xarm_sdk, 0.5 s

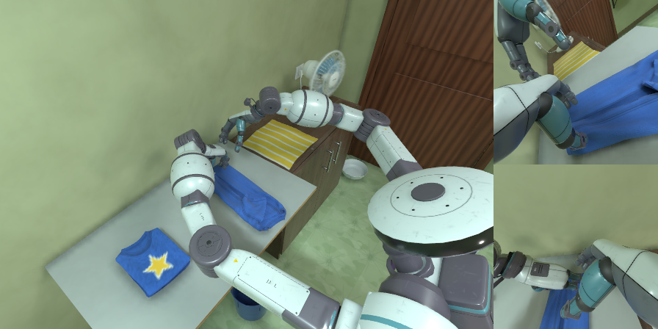R 860 -257 177, 3 62 -78, 90 -35 -25, 98, tips 21 -2 154, 30 117 155, 6 117 155. L 891 -185 58, 5 1 -100, 10 99 1, 72, tips 21 -12 153, 30 -104 155, 6 -104 155. Camera 267 518 970, 40 -61 -69, -84 -54 0
right.set_servo_cartesian([860.0, -256.8, 177.2, -162.2, -34.8, 58.3])
right.set_gripper_position(703)
right.move_thumb(21.4, -1.8, 153.6)
right.move_index(30.1, 116.7, 155.1)
right.move_middle(5.9, 117.4, 154.7)
left.set_servo_cartesian([890.5, -185.1, 58.4, 179.1, 3.0, 174.2])
left.set_gripper_position(514)
left.move_thumb(21.3, -11.9, 152.7)
left.move_index(29.9, -104.2, 154.8)
left.move_middle(6.0, -104.4, 154.5)

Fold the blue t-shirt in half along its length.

right.set_servo_cartesian([865.7, -274.1, 167.1, -174.4, -24.5, 77.6])
right.move_thumb(21.5, -1.7, 153.6)
right.move_index(30.1, 116.9, 155.1)
right.move_middle(6.0, 117.6, 154.7)
left.set_servo_cartesian([890.6, -184.9, 58.5, 179.2, 3.0, 174.2])
left.set_gripper_position(517)
left.move_thumb(21.3, -11.8, 152.6)
left.move_index(29.9, -104.4, 154.8)
left.move_middle(6.0, -104.7, 154.5)
